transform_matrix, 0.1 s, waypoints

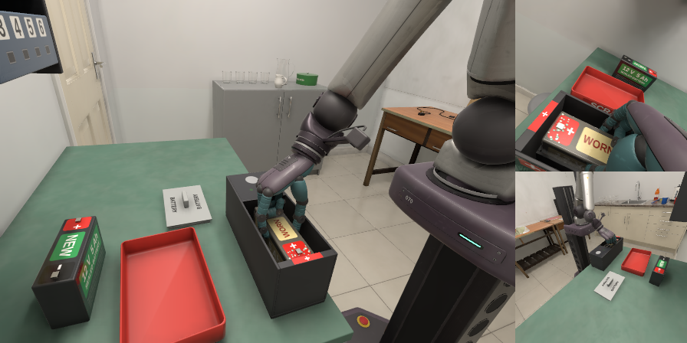R 406 -68 100, 0 24 -97, 100 0 0, 28, tips 14 17 124, 15 76 125, 6 44 70, -10 40 62, -21 40 56. Base. Camera 591 269 410, -32 -83 -46, -94 33 6
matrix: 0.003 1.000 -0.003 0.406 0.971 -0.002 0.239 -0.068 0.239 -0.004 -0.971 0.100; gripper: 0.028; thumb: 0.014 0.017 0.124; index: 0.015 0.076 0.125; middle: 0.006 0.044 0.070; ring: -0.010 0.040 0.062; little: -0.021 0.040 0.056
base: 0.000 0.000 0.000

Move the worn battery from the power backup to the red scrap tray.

matrix: -0.003 1.000 -0.008 0.407 0.969 0.005 0.246 -0.069 0.246 -0.007 -0.969 0.172; gripper: 0.013; thumb: 0.019 0.062 0.107; index: 0.021 0.032 0.107; middle: 0.006 0.044 0.067; ring: -0.010 0.040 0.059; little: -0.021 0.040 0.054
